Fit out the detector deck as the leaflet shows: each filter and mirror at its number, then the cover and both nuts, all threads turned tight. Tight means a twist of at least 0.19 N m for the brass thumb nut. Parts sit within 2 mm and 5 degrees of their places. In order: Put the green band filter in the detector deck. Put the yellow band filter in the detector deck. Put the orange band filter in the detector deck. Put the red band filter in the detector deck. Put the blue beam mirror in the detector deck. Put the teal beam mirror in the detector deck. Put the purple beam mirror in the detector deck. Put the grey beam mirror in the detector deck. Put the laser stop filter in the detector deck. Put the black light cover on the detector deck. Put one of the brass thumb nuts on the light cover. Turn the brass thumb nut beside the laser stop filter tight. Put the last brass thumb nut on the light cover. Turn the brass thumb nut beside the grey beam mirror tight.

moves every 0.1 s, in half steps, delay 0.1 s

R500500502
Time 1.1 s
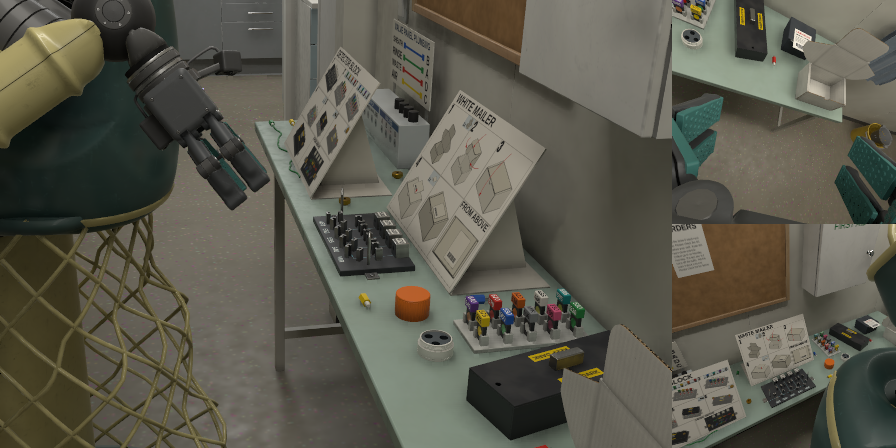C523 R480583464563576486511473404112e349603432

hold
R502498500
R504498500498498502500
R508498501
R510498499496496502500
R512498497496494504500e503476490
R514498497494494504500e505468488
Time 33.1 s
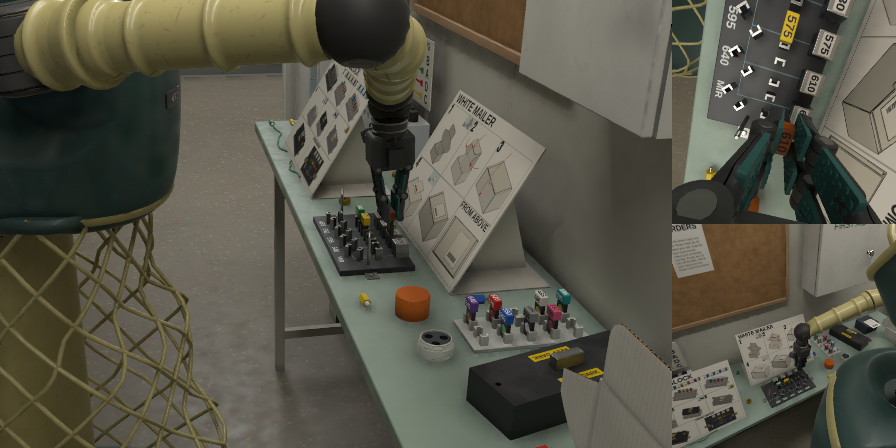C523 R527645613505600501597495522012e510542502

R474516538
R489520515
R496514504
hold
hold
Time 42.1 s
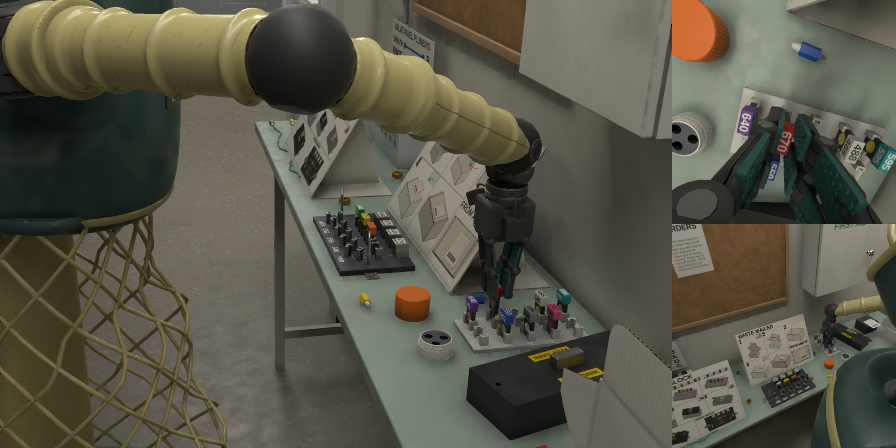C523 R568650551501600500598499522012e493548469

R456476557501500488500e496482498
R443482573501500488500e503480508
R437488580503498490500
R437494582504498492500
R439494582502500494500
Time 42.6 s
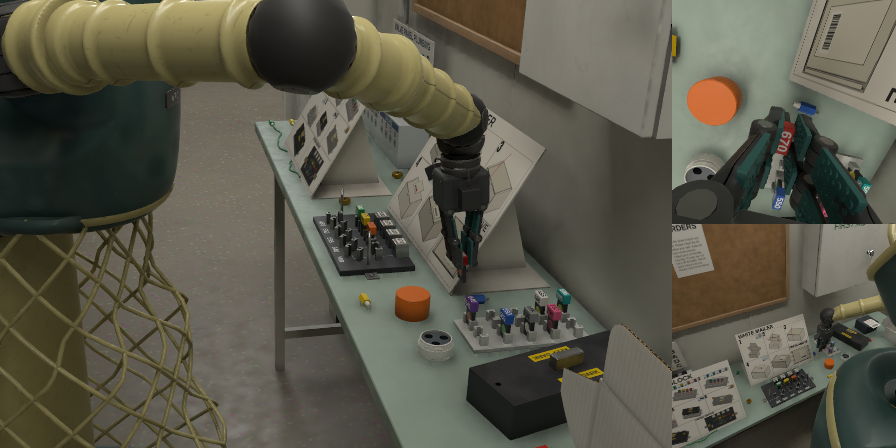C523 R555646569511599501597489523012e493543471

R439494584502500498500
R439494584
R439496584502500504500e531502550
R437498584500500508500e534504558
R439498582497500512500e536504564
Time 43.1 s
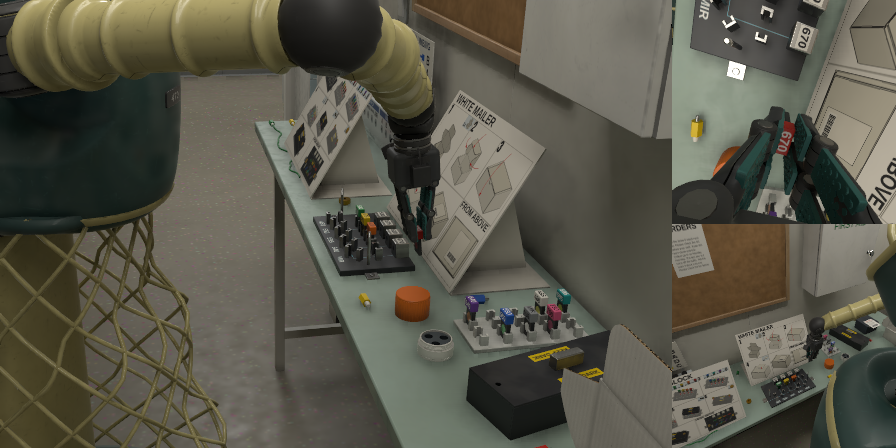C523 R536645594510599502597490523012e503541486

R441498580497502514500
R448502569497502512500
R457508553497500510500
R474514530500500508500
R491518511
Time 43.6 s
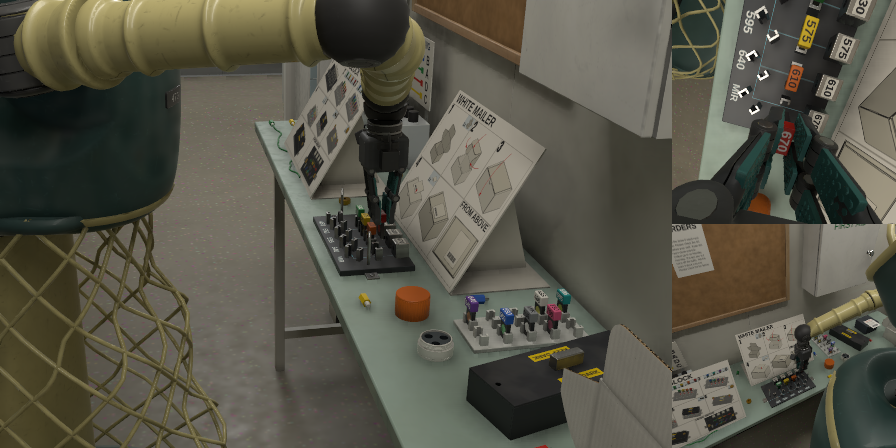C523 R524647610500600499598500522012e510543501

R500514502
hold
hold
hold
R502508498508500504500
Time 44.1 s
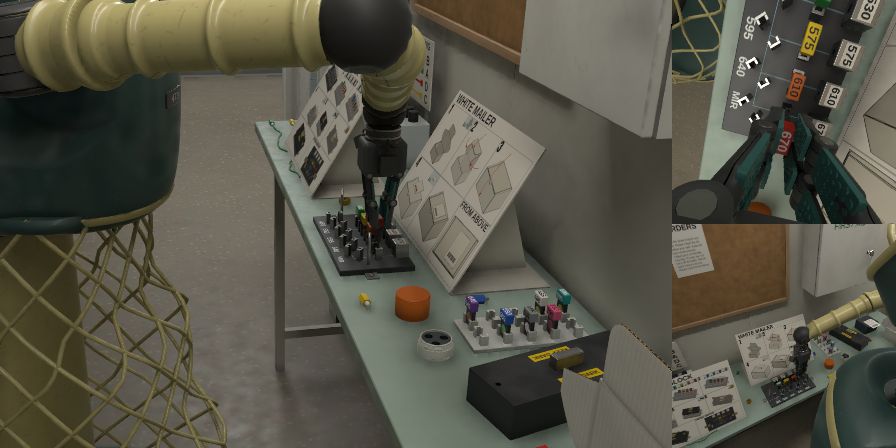C523 R524648611500600500598500522012e510544501

R506516496516500507500
R506514494512500507500
R502508498
R496504502
R492502501
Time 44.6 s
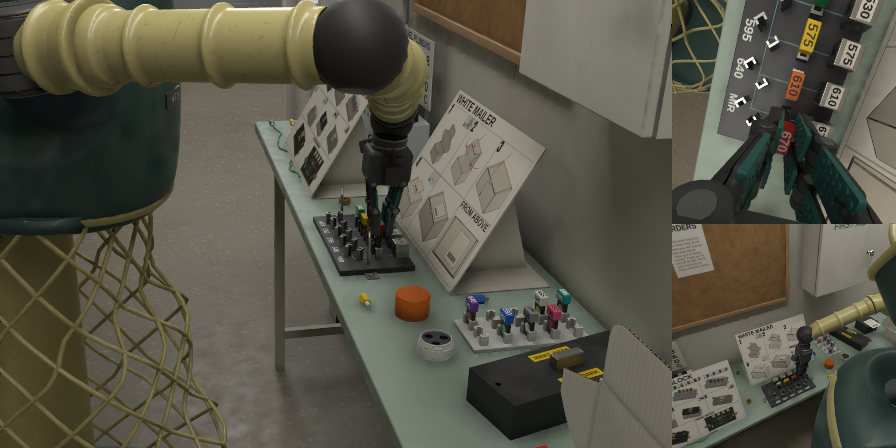C523 R524651610495600507598503522012e509549496

R496502498498500498500
R500502496494500500500
R502502500490500499500
R502504504490500499500
R500504506492500498500
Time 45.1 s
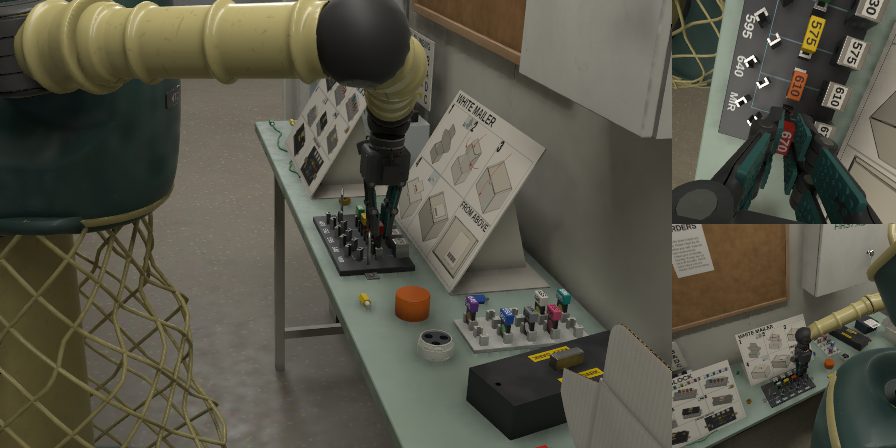C523 R524652610497600502598503522012e510547500

R498504504494500498500
hold
hold
hold
hold
R500508500500500502500
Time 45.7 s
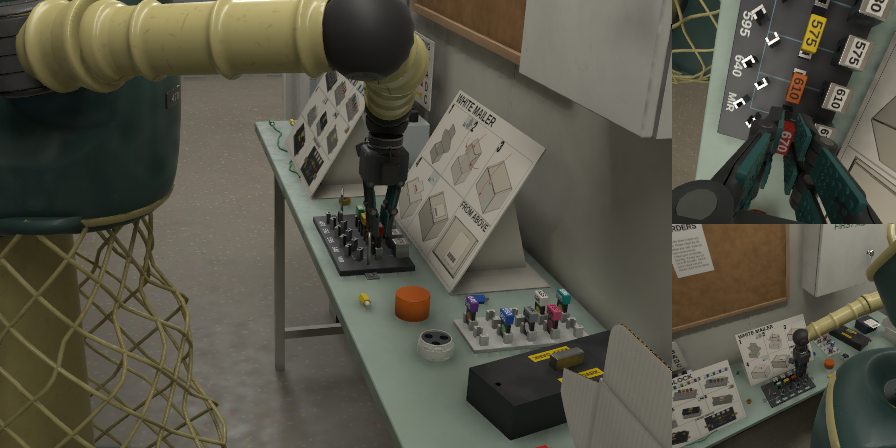C523 R524652611498600499598503522012e511547502

R500518502500500504500
R500520502
R500516502
R498512500
R500510500500500500510
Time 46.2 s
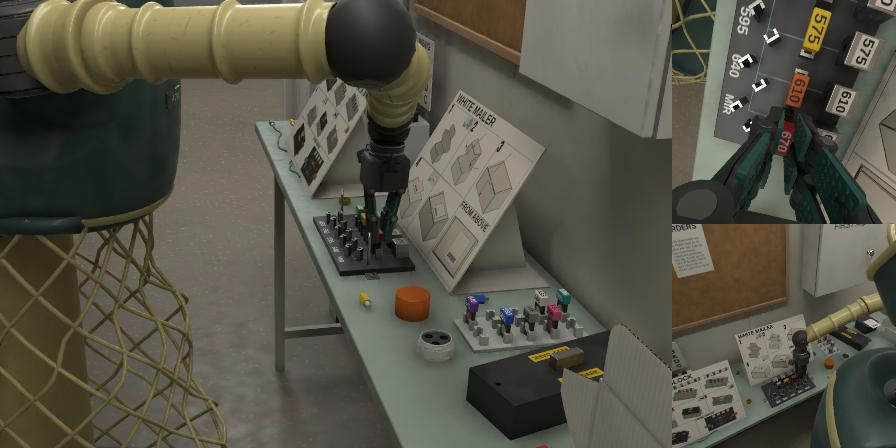C523 R524656611496600499597504522012e512549503

R502506502500500500506
R504502502
hold
R500496500
R500484500
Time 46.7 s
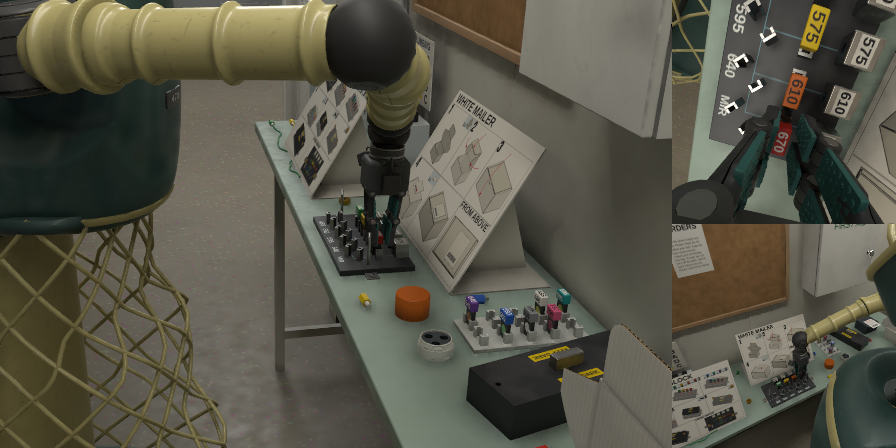C523 R525657611496600499597504522018e512550503

R500470500e496490494
R500460500
R500460498500502500500
R504468492500510498500
R511478485500522496500
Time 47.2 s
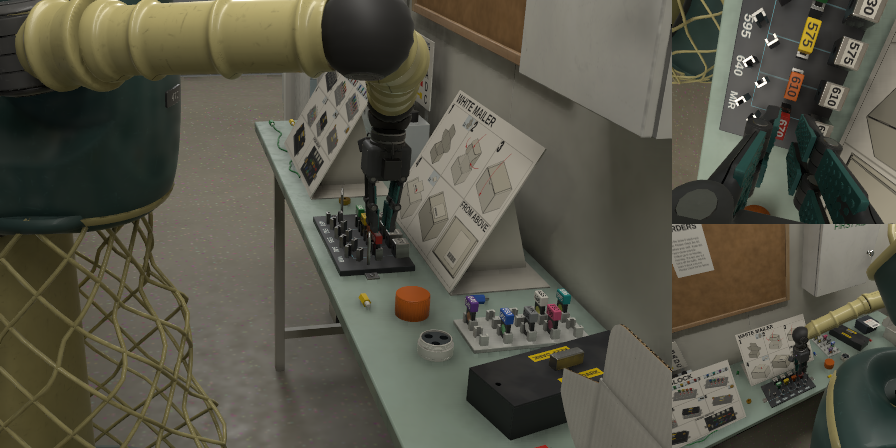C523 R525649611496600499598504521018e511546501

R518488473500534494500
R524498465500542492509
R526502464501546490500
R526504462503548490500
R526504462503548490500e482502461
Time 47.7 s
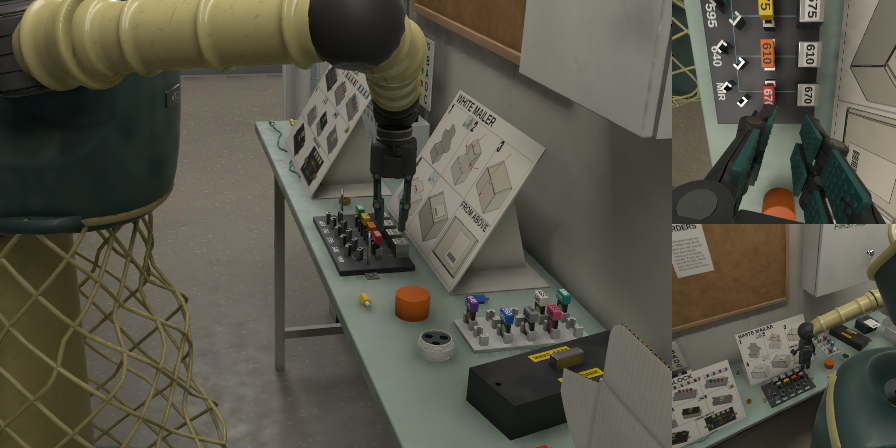C523 R530647603503600500599497488027e508542495

R524502461502548492500
R525502459504548492500
R526502462504548492500
R526502462504548494500
R526502462504548494500
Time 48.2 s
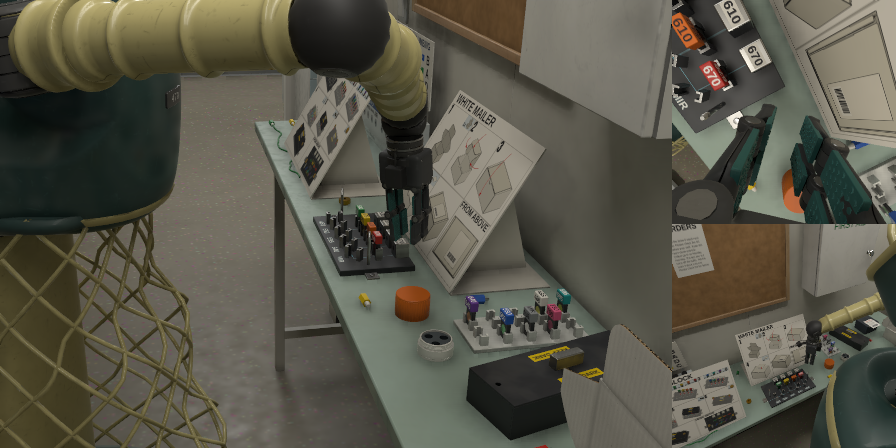C523 R538647591511599501580491441027e502542484

R527502460504548494500e482510467
R526502462506548494500
R526504462506550494500
R526504462506550496500
R524502461506548498500
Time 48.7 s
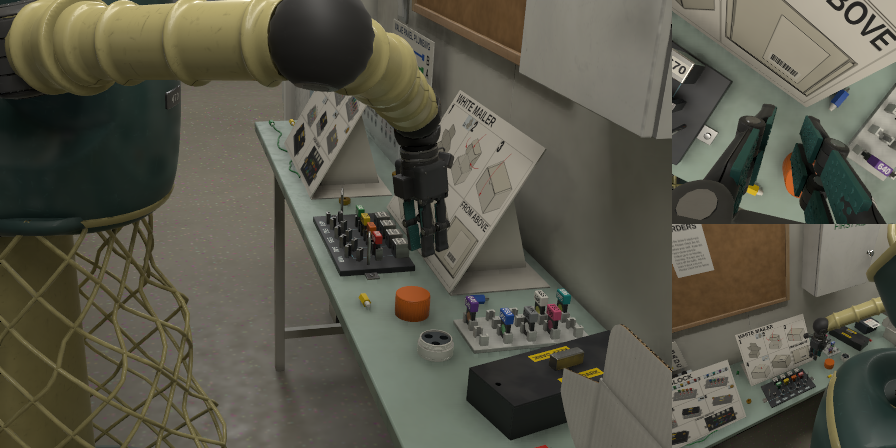C523 R545648580516599500543493410027e497545475

R524502461504548498500
R526502462504548498500
R526502462504548498500e487514479
R526502462504548498500
R524502461506548500500
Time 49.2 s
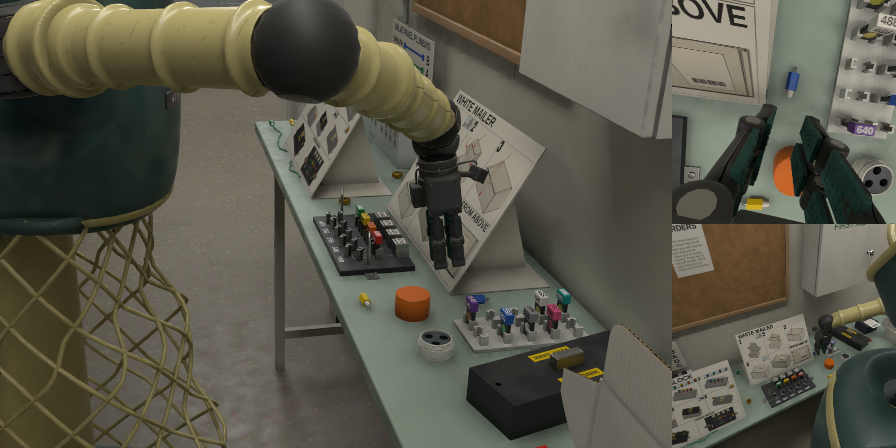C523 R552649569517599497498498400027e493547470

R524502461504550500500
R524502463504550500500
R526502464504548500500
R526502462502548502500
R525504459502550502500
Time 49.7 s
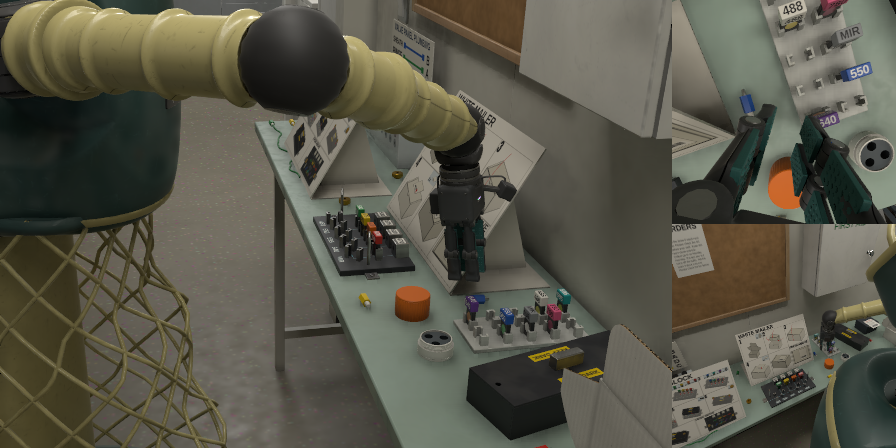C523 R559649559514599495457502410027e491549467

R524504461502550502500e496512494
R524502461502548502500e496512494
R524500463500548502500e496508494
R524500463500548502500
R526502466500548502500
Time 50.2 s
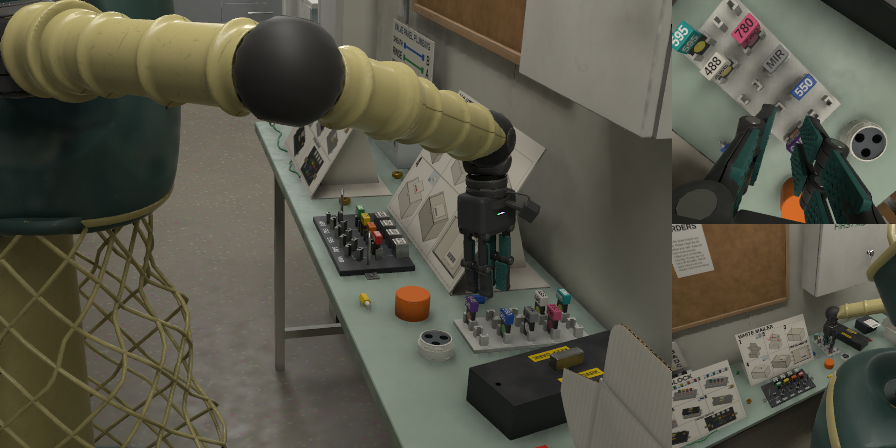C523 R566650548508599492420502440027e490551465

R522504467498546502500
R518504471498538502500
R513508479498526500500
R509512487498518500500
R504508496
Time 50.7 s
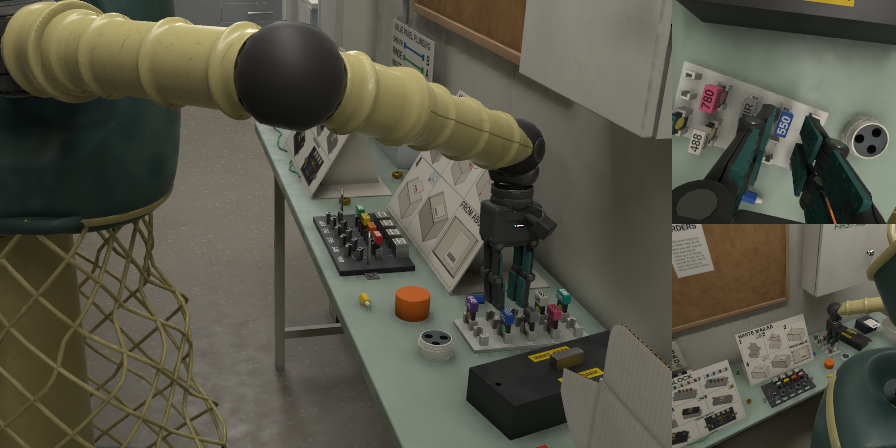C523 R571652539503599489403500476027e491553466

R502502500
hold
hold
hold
R500508502
R498514502500502500500
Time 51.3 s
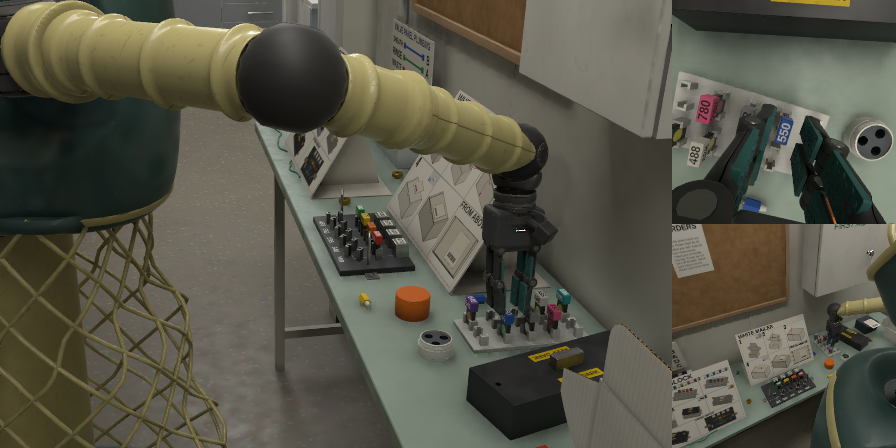C523 R572653539502599488403500478027e491553466

R498518502
R500518500
R500514500
R498508500
hold
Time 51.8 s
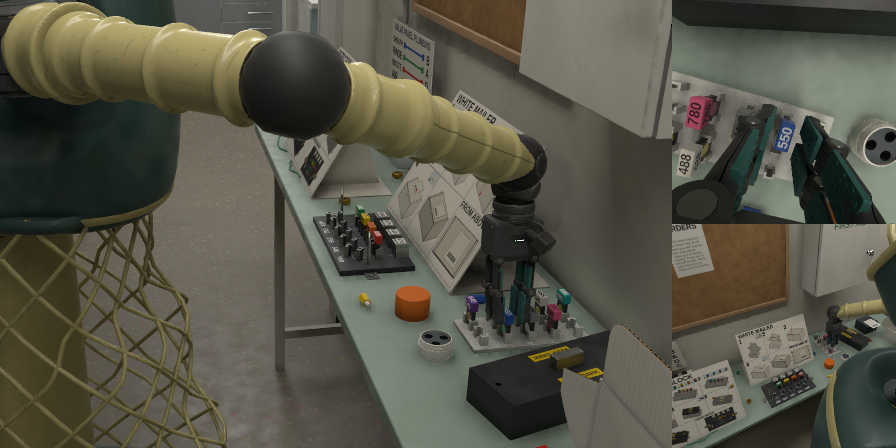C523 R572657539502599488402500479027e492555467

hold
R500500502500500500473
hold
hold
hold
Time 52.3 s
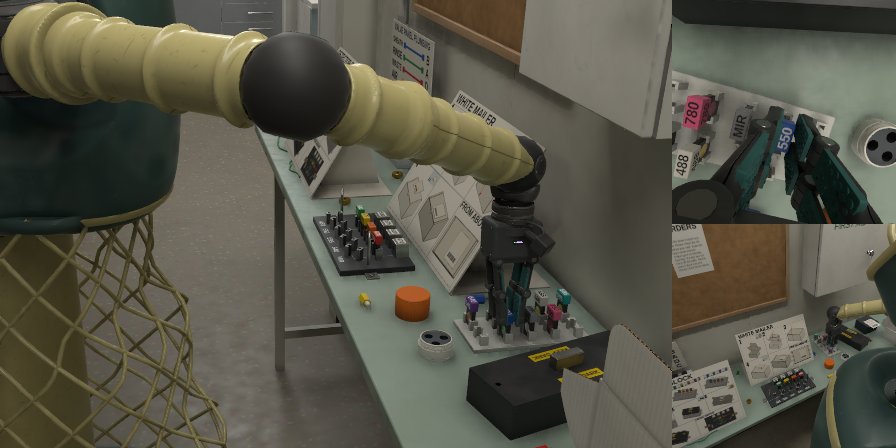C523 R572658539502599488402500479012e492555467

hold
R500500500
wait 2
R500484500
R498470502
R495462510500498498500
R491462519500496498500
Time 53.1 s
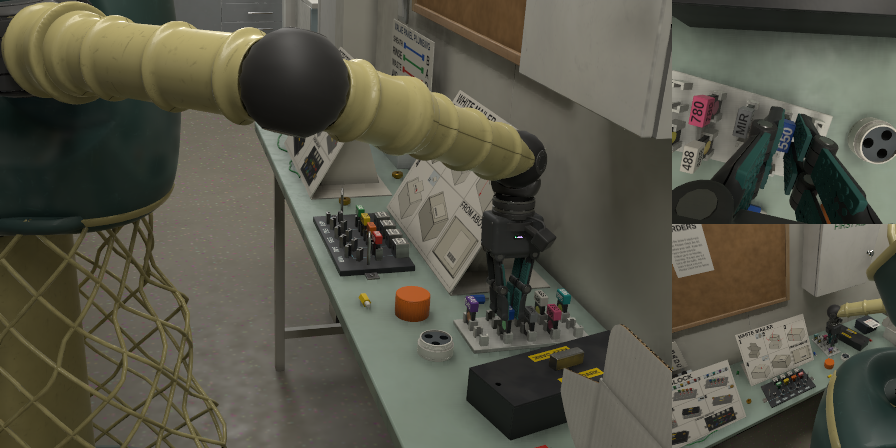C523 R571655539502599488402500479012e491553466

R477466543502490496500
R466474566504484494500e502490504
R455480581504482492500e505492508
R448486587504482492500e509494513
R446490589504480494500
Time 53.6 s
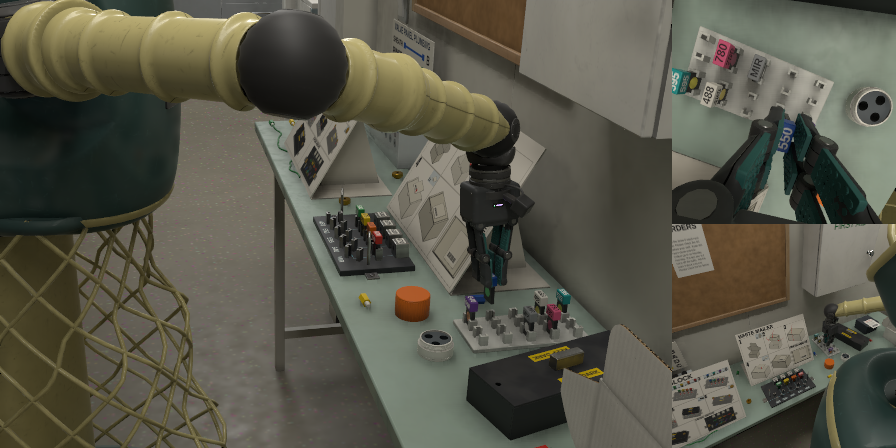C523 R564647552509599491405505468012e491549467

R444494587502480496500
R444494587502480496500
R442492589502480496500
R442492587502480496500
R442492587502482498500e527500542
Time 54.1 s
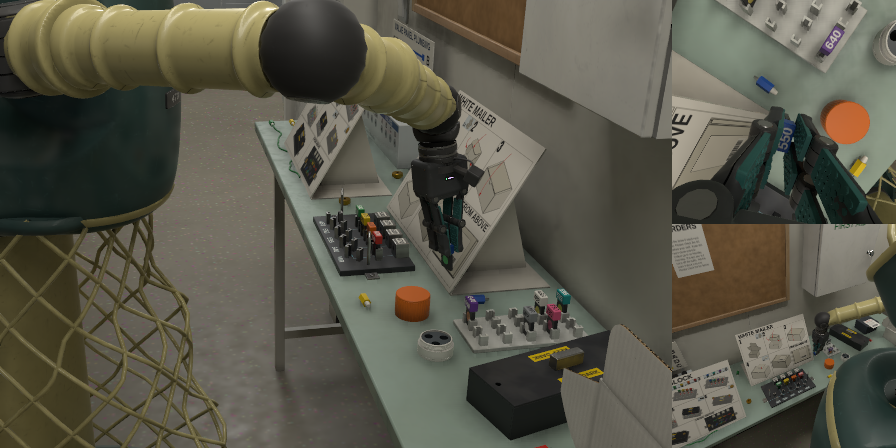C523 R547644579516599496415512449012e499546477

R442492587500482500500e531502550
R443494585500480500500
R443494585498480502500
R443492585498482502500
R440494586498482502500
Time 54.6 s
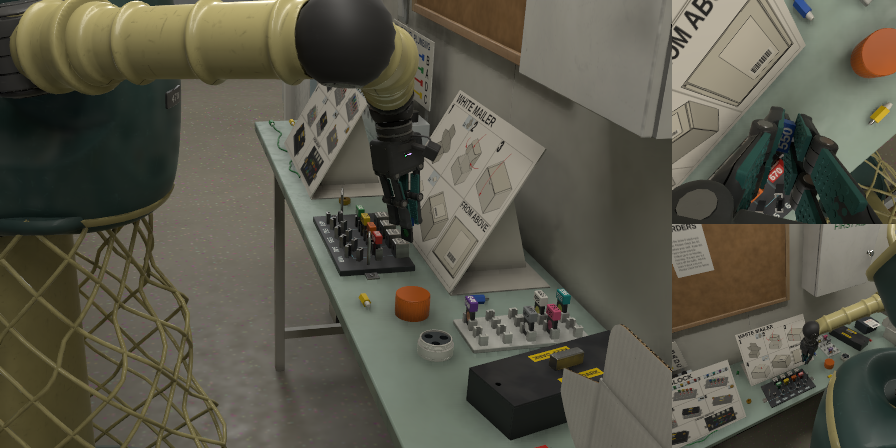C523 R531642603517599498425511434012e508545494

R440496586496482504500
R441498584494482506500e533506588
R441502584494482506500e529506586
R441506584496482506500e526510594
R443510583496482506500
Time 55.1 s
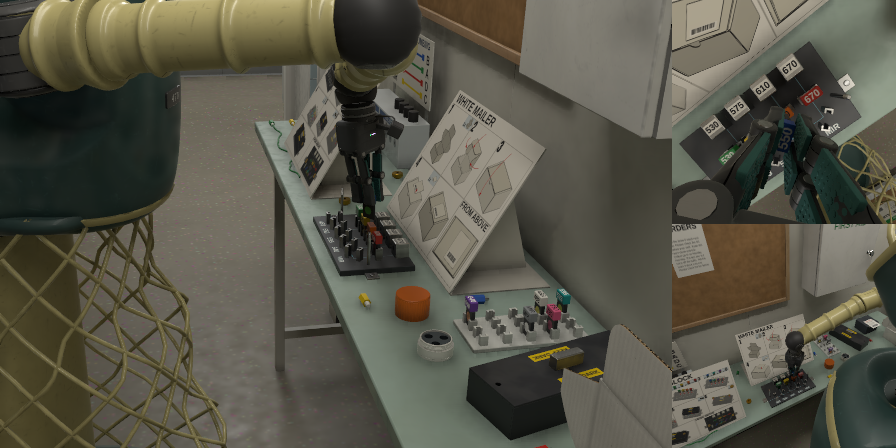C523 R515642627514599496438505422012e516546519

R451516573496486506500
R462522558496490506500
R478522533498492504500
R489522511
R496514502
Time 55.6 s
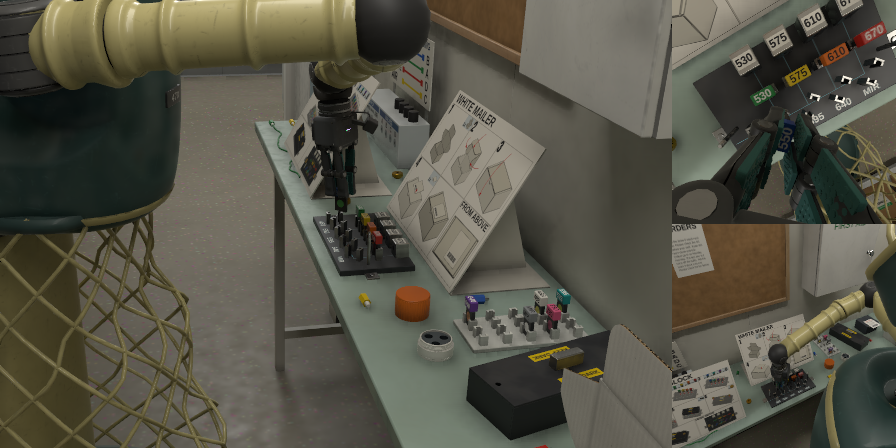C523 R505647642510599493446499416012e520550535

hold
hold
R502506502506500506500
R504514500509500513500
R504512498507500510500
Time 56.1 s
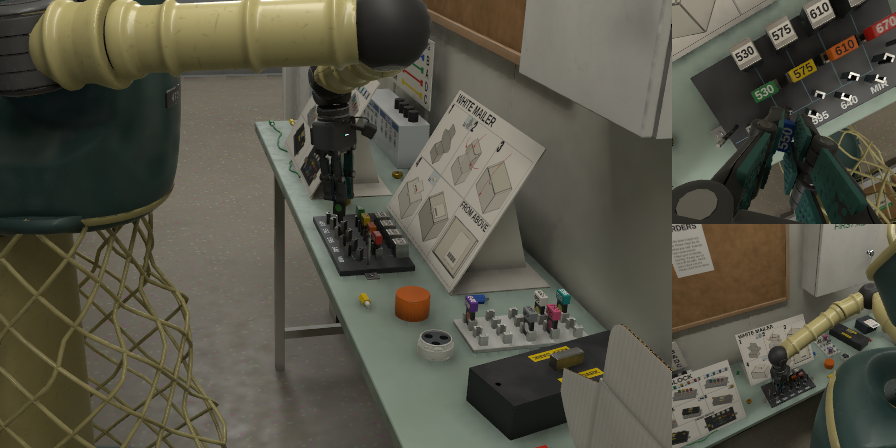C523 R505650642506600496446500416012e520553532

R500508500502500504500
R498504500
R496504496
R498504496500500498500
R500504496498500498500
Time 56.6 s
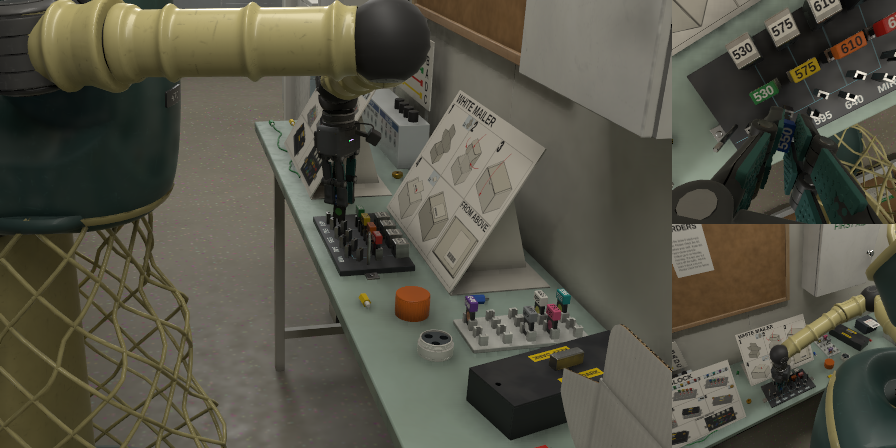C523 R505651642504600498446500416012e519554531

R500506500494500496500
R500504506495500492500
R498504504495500492500
R498504502496500494500
R498504502
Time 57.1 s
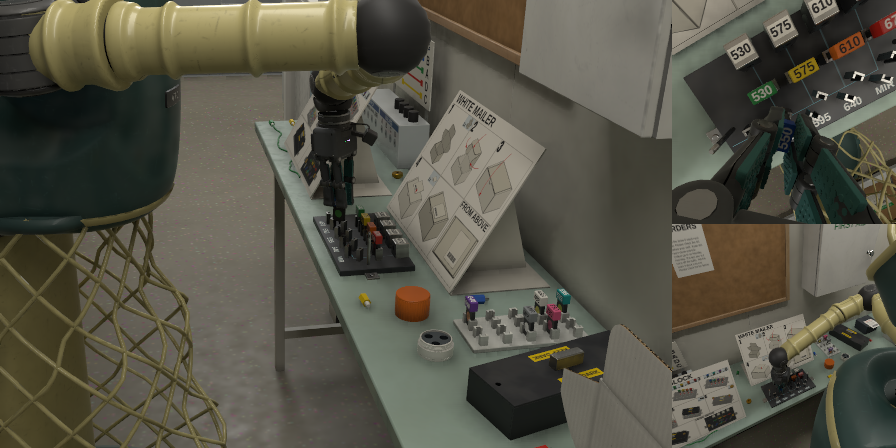C523 R505652642509599494446499416012e520552535

hold
hold
hold
R500508500
R500518500
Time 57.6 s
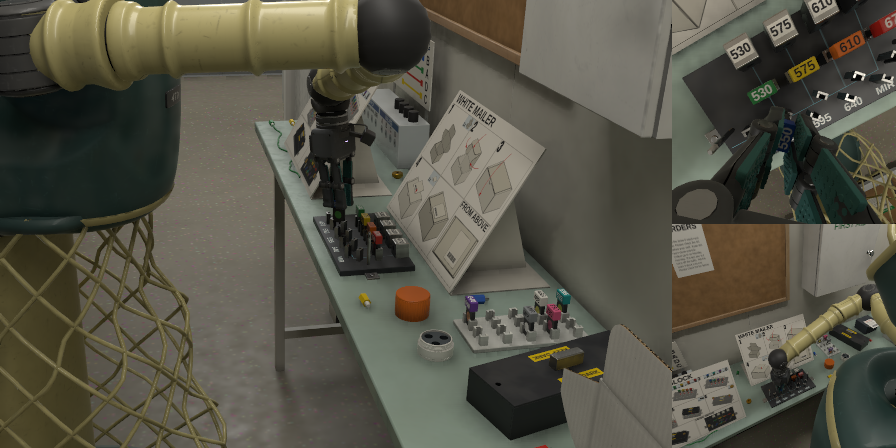C523 R505652642510599493446500416012e520552536

R500520502
R500516502
R500512500
R500508500500500500510
R500502500500500500508
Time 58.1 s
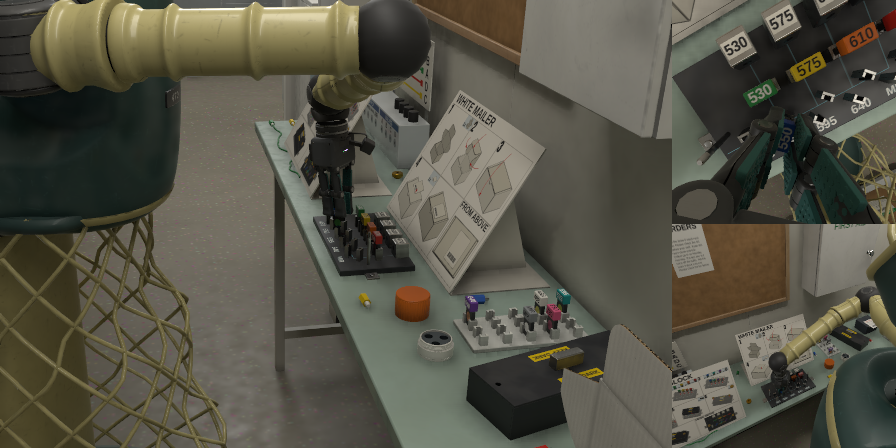C523 R505657642510599493447500415012e520555537

hold
hold
R500496500
R500484500
R502470500
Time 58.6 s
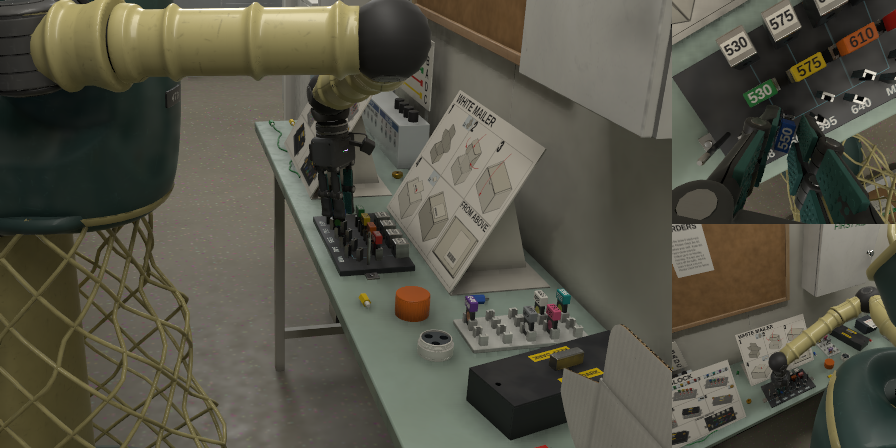C523 R505656642510599493447500416020e520554536

R506464494502502500500
R511464485504502502500
R526464466508504506500e490494431
R543464447511506509507
R555470429515508509500
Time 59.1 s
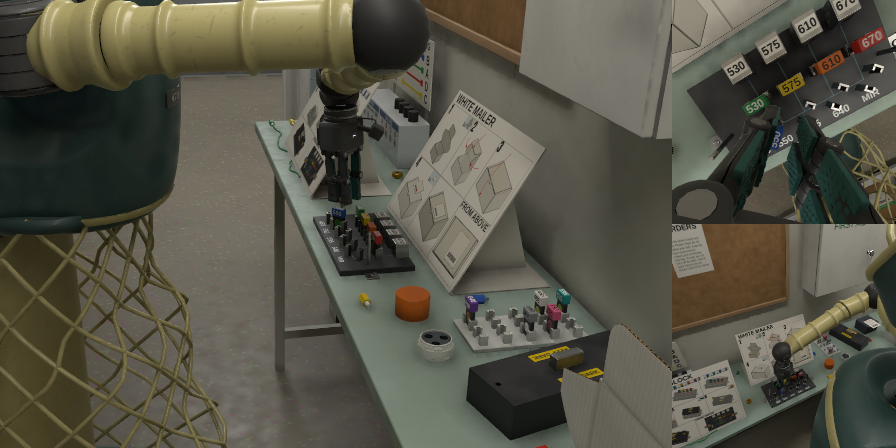C523 R509647637507600498444502417021e519550528

R559474422518508507500
R559482418516506501500
R557488417514506497500
R555494415512506493500e454512395
R556500413513508489500
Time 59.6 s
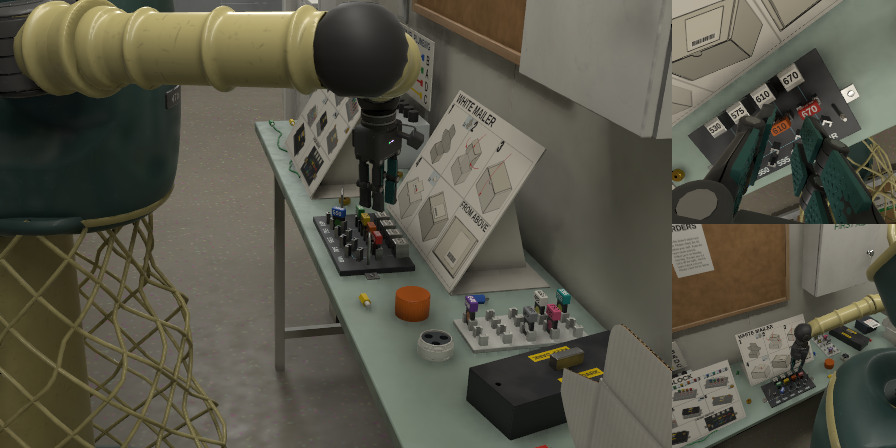C523 R526641612506599513439514422027e506552490

R556504413509510487500
R556508413507512484500
R556510413503516484500
R554514411499520484500e456510437
R556514413497522484500
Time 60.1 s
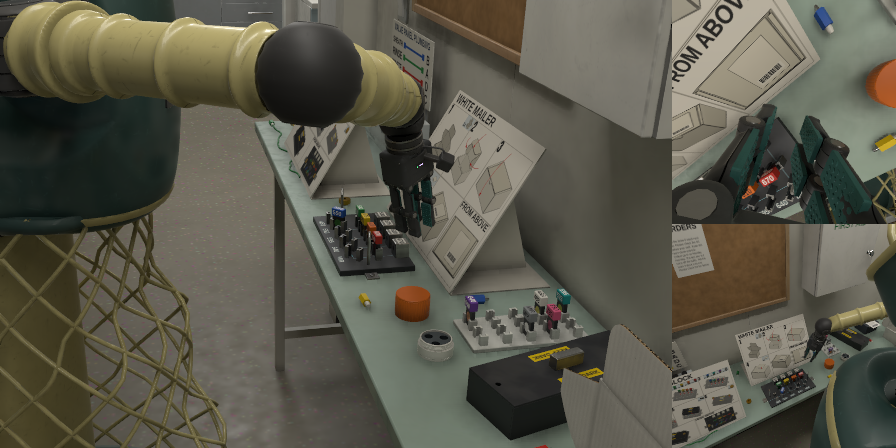C523 R542643587522596517432527432027e493554468

R559516416493526486500
R565514420491530489500
R571514426488532493500
R578520437488534497500
R583528449488536499500e524514528
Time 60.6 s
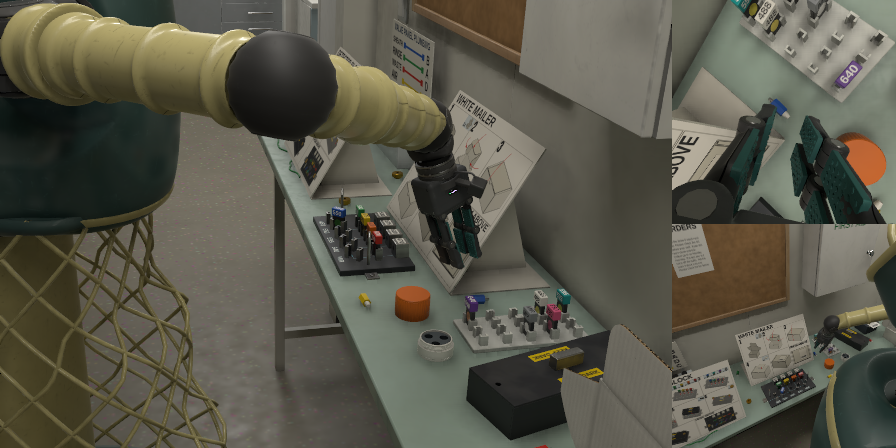C523 R560648566532595501418529451027e490554464

R588530465490536505500e535518542
R593526480491532513500e548516563
R597510488491524519500e553510575
R597496492491518521500e551510577
R587490493493514522500e547508577
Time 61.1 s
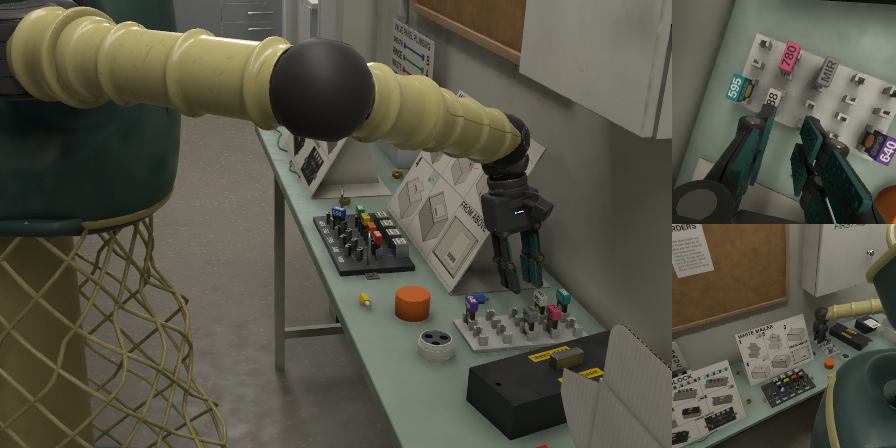C523 R586652558517598486405513473027e501559480

R570494496495512520500
R548500499495508514500
R532504500496504508500
R514504501498500504500
hold
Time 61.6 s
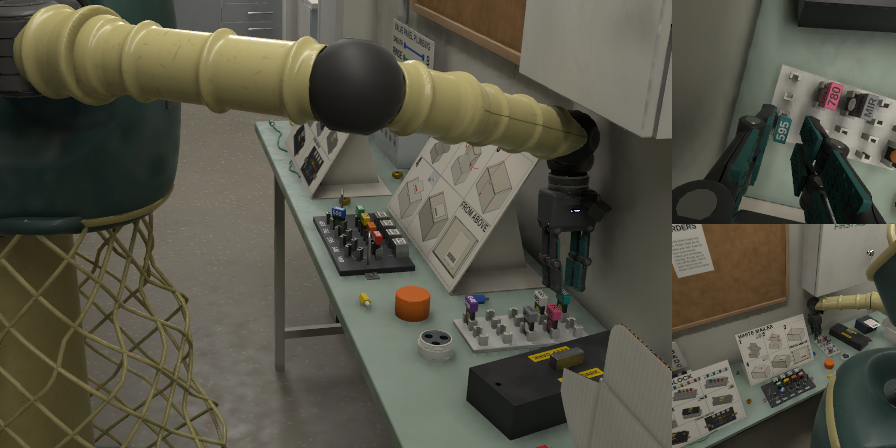C523 R598653557503598482402499479027e509561493

hold
hold
hold
R500508500
R500516500
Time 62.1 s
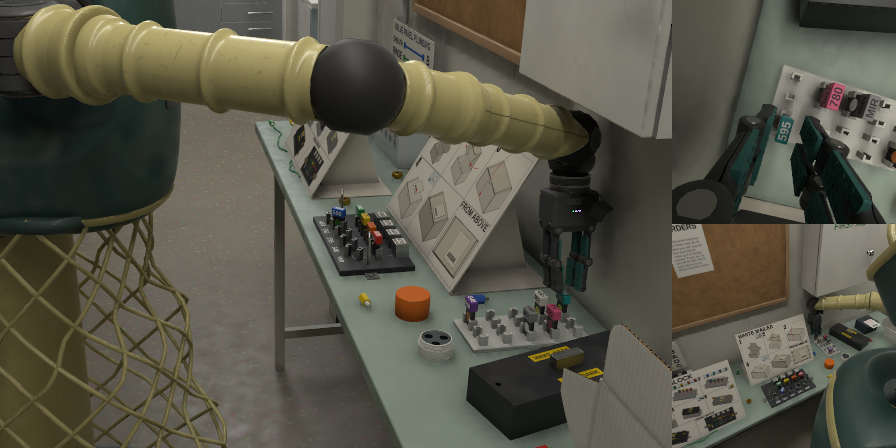C523 R598653557504598482402500478027e509561493

R498520500
R498520500
R500514500
R500508500
hold
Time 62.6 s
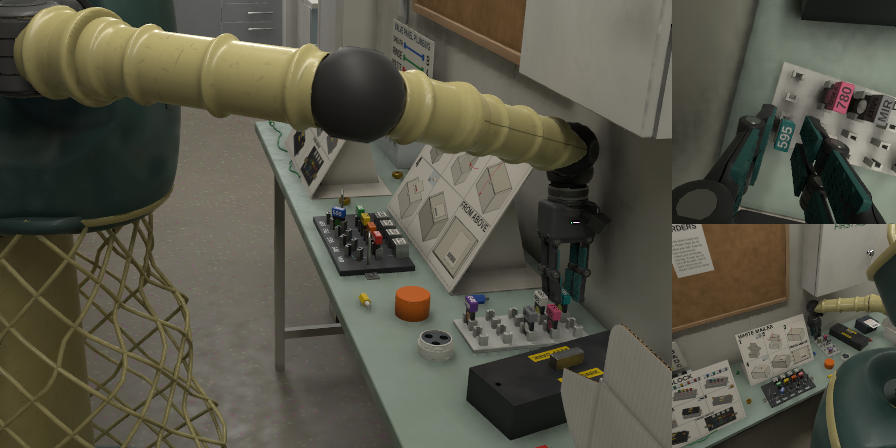C523 R598658557504598482402500478027e509564494

hold
R500498500500502500473
hold
hold
hold
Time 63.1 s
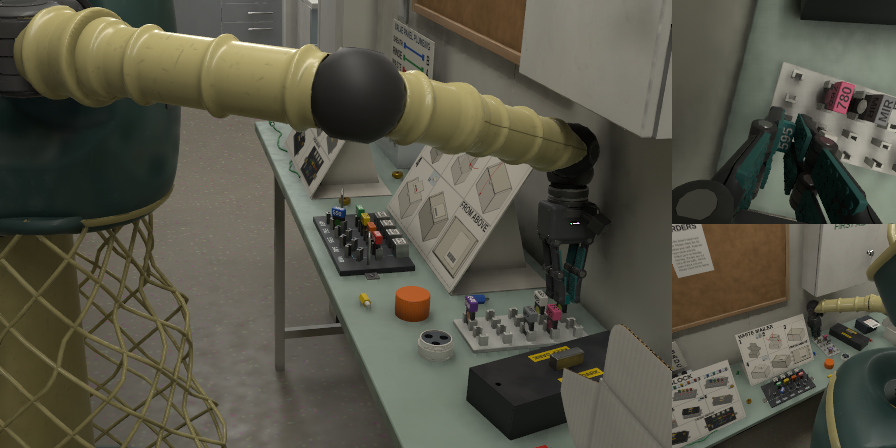C523 R598658557503598482402500479012e509564494

hold
hold
R500484502
R500470502
R498468502502498498500
R494476504502498494500
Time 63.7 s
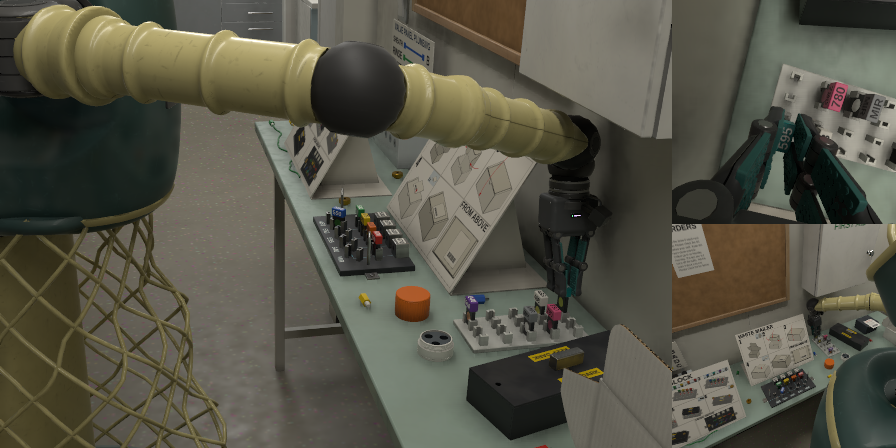C523 R598654557504598483402500479012e509562493

R485486509507496490500
R477494513511492487500
R461498520515486477500
R446496525518484471500e455502423
R435490522516482475500e455502425
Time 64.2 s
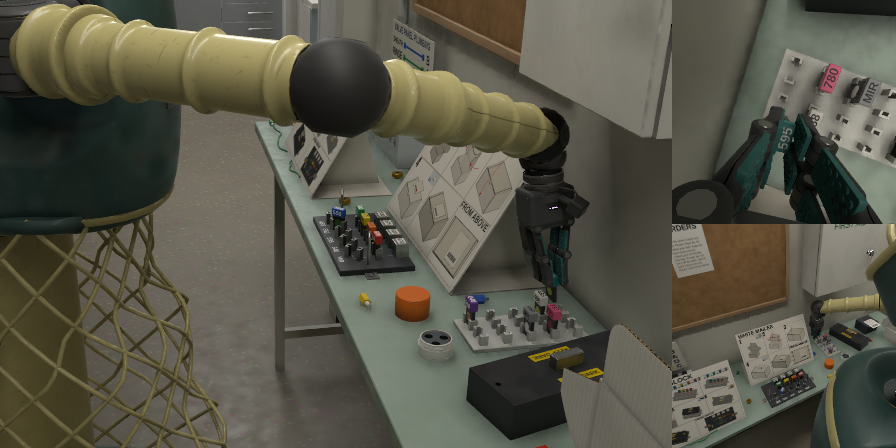C523 R590651562523597494407520470012e501559479

R429482516511482485500
R423468511502482496500
R413464511494482506500
R409462518492482507500
R406472532492482507500
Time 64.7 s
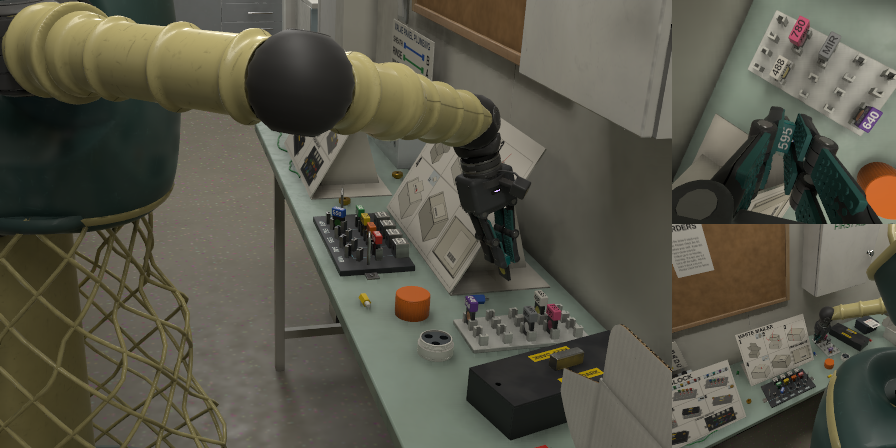C523 R570644565529596500414526457012e493555468

R409486548492482505500e505482510
R416494565492482501500e517490523
R423500575494482504500e528494538
R429498584494480506500e537492552
R430500586494482506500
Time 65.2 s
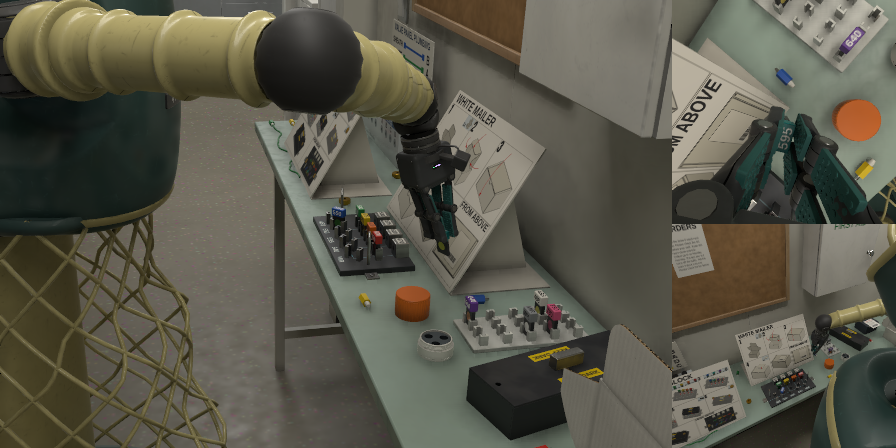C523 R545641584526597498423519439012e497549475

R430502588494482506500
R430502586494482506500
R429502586494482508500
R429502584492482507500
R431504584492482507500e538504591
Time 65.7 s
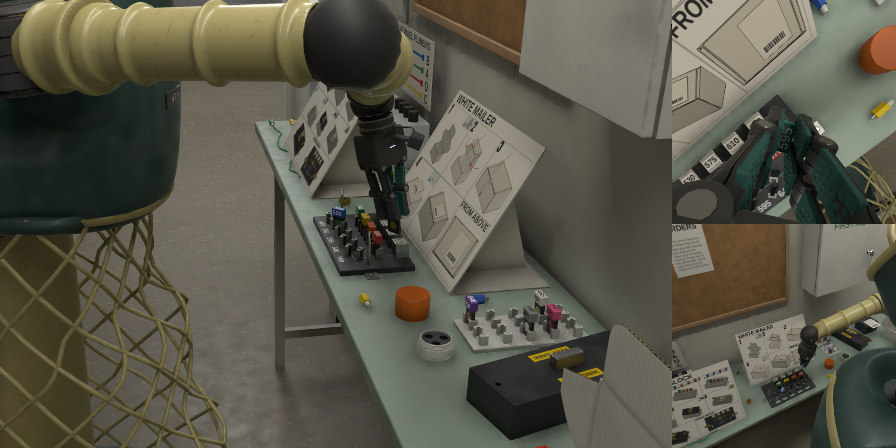C523 R527641605521598496433512427012e507547491

R433506586492484507500e536510592
R435510584492484507500
R441516574494484508500
R452522563494488506500
R472526538496492504500
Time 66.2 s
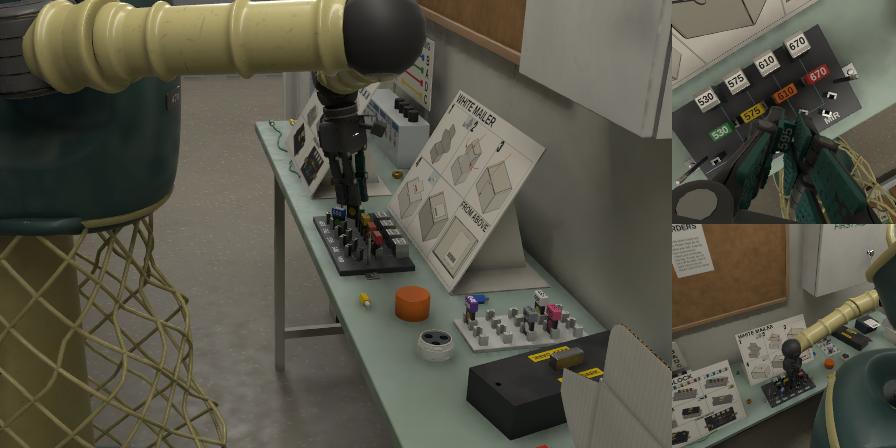C523 R509645629516598490445501416012e518550522

R487524515
R496514502
R500504500
hold
hold
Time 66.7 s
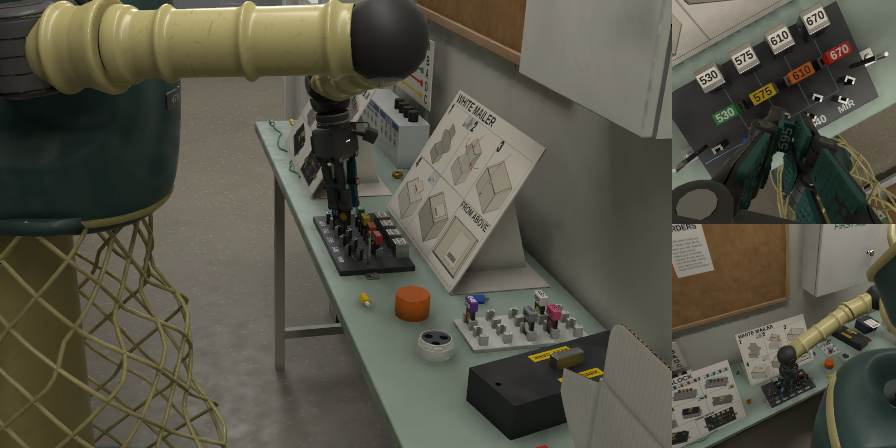C523 R507649631515598490446500416012e518552525

R502506500505500508500
R504512500509500515500
R504512498
R502508498
R498504500500500500500
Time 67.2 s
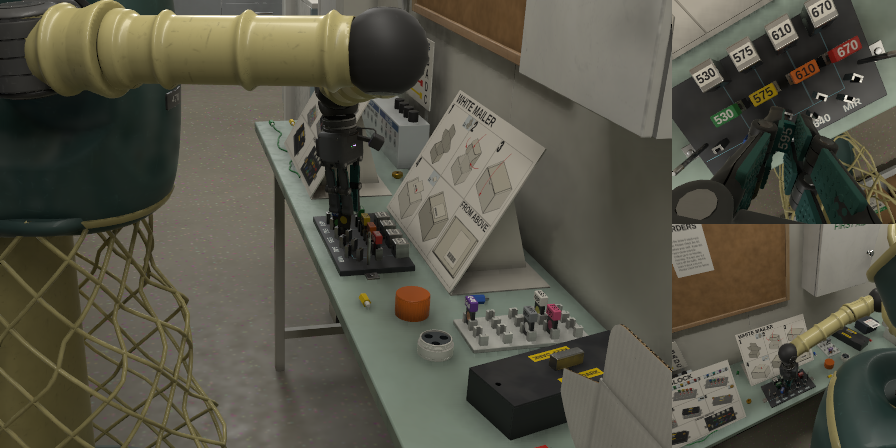C523 R508651631509599494446500416012e518556521

R496504498
R498504496500500500500
R500504496498500498500
R500506500494500494500
R500506506495500492500
